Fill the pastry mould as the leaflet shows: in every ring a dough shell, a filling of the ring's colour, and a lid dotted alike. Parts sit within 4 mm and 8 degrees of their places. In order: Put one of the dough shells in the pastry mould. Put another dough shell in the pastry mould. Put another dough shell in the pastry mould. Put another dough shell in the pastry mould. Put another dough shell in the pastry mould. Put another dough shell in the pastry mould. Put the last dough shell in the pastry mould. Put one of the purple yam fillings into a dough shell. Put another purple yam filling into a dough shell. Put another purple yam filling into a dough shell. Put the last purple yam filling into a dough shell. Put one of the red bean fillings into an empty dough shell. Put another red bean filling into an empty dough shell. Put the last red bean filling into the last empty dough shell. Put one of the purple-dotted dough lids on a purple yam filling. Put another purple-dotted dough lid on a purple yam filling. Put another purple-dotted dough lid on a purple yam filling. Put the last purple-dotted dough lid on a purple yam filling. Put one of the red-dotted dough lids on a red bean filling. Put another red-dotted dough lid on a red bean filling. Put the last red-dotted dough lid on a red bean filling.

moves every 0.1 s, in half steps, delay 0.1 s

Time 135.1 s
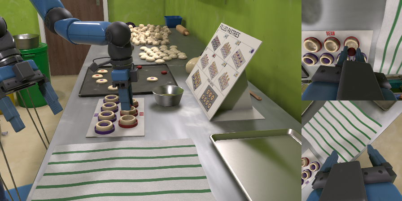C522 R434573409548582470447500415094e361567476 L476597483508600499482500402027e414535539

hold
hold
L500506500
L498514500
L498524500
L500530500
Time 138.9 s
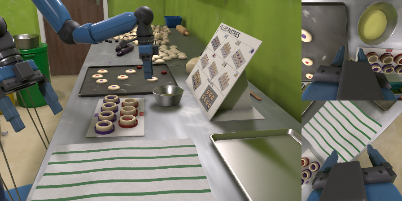C522 R434573409548582470447500415094e361567476 L495592557507600498491499400043e415551575

L526500606502496500500
L528500606500496500500
L528500606500496500500
L526502606502496500500
L526506606502496500500
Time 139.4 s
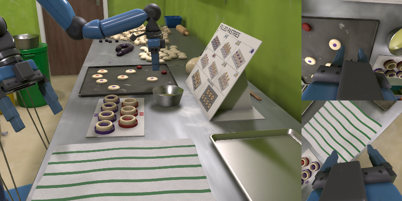C522 R434573409548582470447500415094e361567476 L503593586506600499495499400043e420548587

L526506606500496500500
L526508604500496500500
L524508596
L522510586502496498500
L518512570
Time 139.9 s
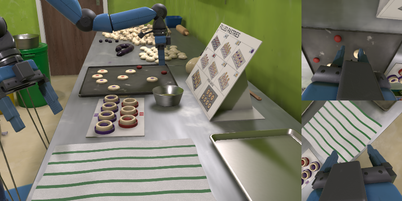C522 R434573409548582470447500415094e361567476 L509595611506600499497499400043e426542597

L512512554
L508512536
L506510524500498500500
L504508512
L500504504
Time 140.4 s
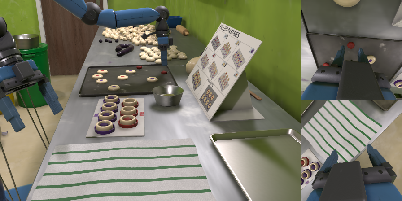C522 R434573409548582470447500415094e361567476 L512599623507600499499499400043e431536604

hold
L500502500
hold
hold
hold
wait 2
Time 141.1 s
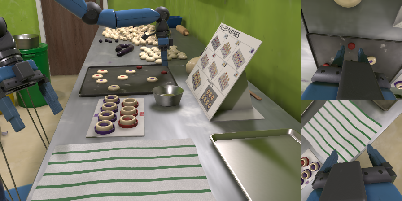C522 R434573409548582470447500415094e361567476 L512599623507600499499500400043e431536604

L498498498
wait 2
L500500500
hold
L500502500
L500510500
L498520500
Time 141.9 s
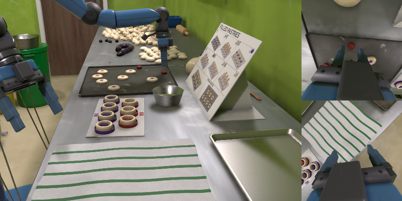C522 R434573409548582470447500415094e361567476 L512600623507600499499500400043e431536604

L498534500
L500542500502500498500
L500536500
L498524500
L500514500
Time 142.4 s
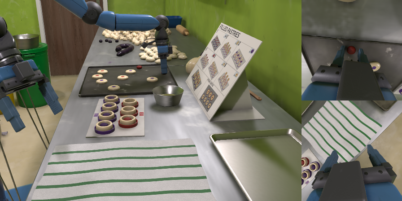C522 R434573409548582470447500415094e361567476 L512610623507600500499500400043e431535604

L500508500
L500504500
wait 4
L500498500500500500483
hold
hold
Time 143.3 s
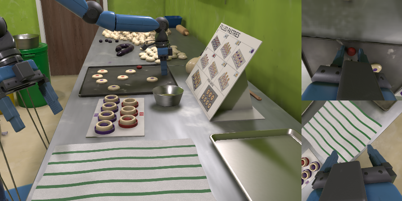C522 R434573409548582470447500415094e361567476 L512611623507600500499500400043e432535604

hold
hold
hold
hold
L500498500
L500496500
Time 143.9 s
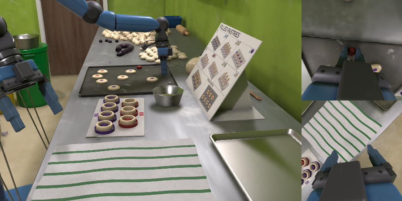C522 R434573409548582470447500415094e361567476 L512611623507600500499500400027e432535604

L500494500
L498494500
L498494500
hold
hold
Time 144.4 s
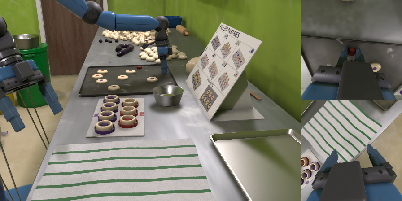C522 R434573409548582470447500415094e361567476 L512609623507600500499500400026e431535604

L500488500
L500474496
L494466482
L488462464500502500500
L482462444
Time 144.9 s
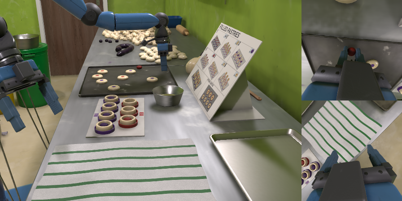C522 R434573409548582470447500415094e361567476 L512605621508600500499500400027e430538603

L478466426500504500500
L474472410
L472478402500504502500
L470484400500504502500
L470486398498504500500
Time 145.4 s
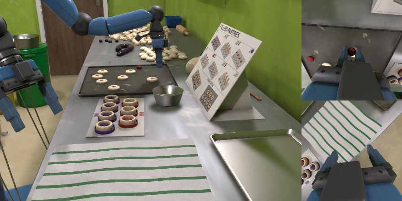C522 R434573409548582470447500415094e361567476 L504595597508600501496501400027e420548590

L470488398498504500500
L470490400500504502500
L470492400500504502500
L470494398498504500500
L470496398498506500500
